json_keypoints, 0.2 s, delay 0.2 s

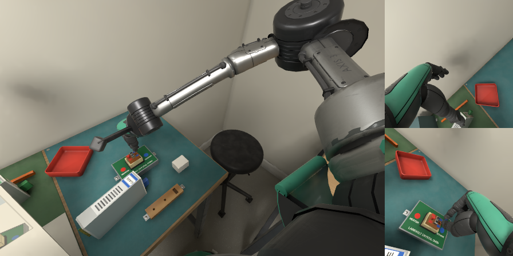R 473 -68 99, 3 0 -100, 98 21 3, 0, tips 15 38 124, 16 54 126, 6 44 68, -10 41 61, -22 40 55. L 560 172 334, 0 0 -100, -100 0 0, 96, tips 15 12 123, 21 -106 124, 4 -106 125, -13 -107 122, -28 -104 102. Base. Camera 94 -43 529, 59 -38 -71, -52 -85 3
{"right": {"points": [469.7, -67.6, 218.7, 463.2, -70.1, 98.5, 482.8, -65.9, 99.1], "thumb": [15.0, 37.7, 124.5], "index": [16.3, 54.0, 126.0], "middle": [6.3, 43.6, 68.2], "ring": [-10.0, 41.3, 60.9], "little": [-21.7, 40.0, 55.4]}, "left": {"points": [560.1, 171.5, 454.4, 502.0, 171.5, 334.4, 618.0, 171.6, 334.4], "thumb": [15.1, 12.0, 123.1], "index": [21.1, -105.7, 124.2], "middle": [4.0, -106.2, 125.3], "ring": [-12.5, -106.9, 121.6], "little": [-28.1, -104.4, 102.2]}, "base": [0.0, 0.0, 0.000]}

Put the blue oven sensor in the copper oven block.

{"right": {"points": [469.6, -67.3, 209.9, 463.2, -69.8, 89.6, 482.8, -65.6, 90.2], "thumb": [15.6, 42.4, 123.1], "index": [17.1, 48.7, 124.4], "middle": [6.3, 43.6, 68.9], "ring": [-10.1, 41.0, 60.9], "little": [-21.3, 40.0, 55.4]}, "left": {"points": [560.1, 171.5, 454.4, 502.1, 171.5, 334.4, 618.1, 171.5, 334.3]}}
